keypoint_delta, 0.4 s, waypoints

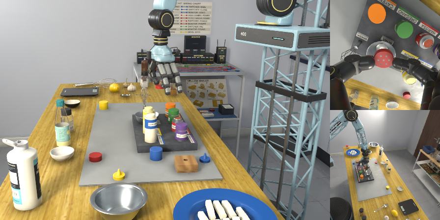R -14 352 1418, 0 100 0, 55 0 -84, 30, tips 0 -30 158, 30 104 172, 0 23 160, -30 104 172. Base. Camera 1455, 1 31 95, 100 -2 0

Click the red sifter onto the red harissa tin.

R559546411500501479501500520t500503499i500500500m500495498r500500500 B500500500
